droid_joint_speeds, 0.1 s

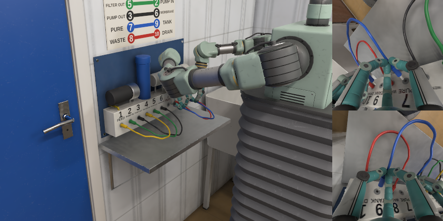R joints 76 35 -85 81 118 -90 -13, 562 -162 101, -2 26 -96, 11 96 26, 1, tips 0 -11 147, 6 5 146, -4 5 144. L joints 70 2 -68 59 110 -108 -12, 563 -57 101, -11 -25 -96, 11 96 -26, 1, tips 0 11 147, 4 -5 145, -6 -5 144. Torso joints 457. Base. Camera -231 987 628, 60 -70 -39, -76 -65 -1

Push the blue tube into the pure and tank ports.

[0.00, 0.00, 0.00, -0.01, 0.00, -0.01, -0.03, 0.92, 0.000, 0.000, 0.000, 0.000, 0.000, 0.000, 0.000, 0.000, 0.000, 0.00, -0.01, 0.00, -0.01, 0.00, 0.00, 0.00, 0.93, 0.000, 0.000, 0.000, 0.000, 0.000, 0.000, 0.000, 0.000, 0.000, 0.000, 0.000, 0.000, 0.00]
